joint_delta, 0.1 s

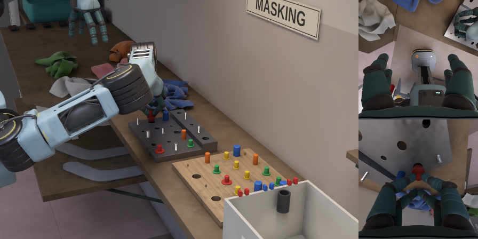R joints 118 30 -111 86 -71 61 102, 588 -75 60, 34 28 -90, -64 77 0, 6, tips 18 -10 131, 19 12 131, -19 4 131, -19 -6 131. L joints 148 5 -134 51 -27 106 -59, 486 103 271, 0 0 -100, 0 -100 0, 112, tips 19 66 131, 19 -66 131, -19 -66 131, -19 66 131. Torso joints 473. Base. Camera -342 -1242 667, 61 68 -40, 75 -67 0

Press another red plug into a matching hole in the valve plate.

R500501500501500500499494t500511495i500483492m500485492r500514493 B500500500
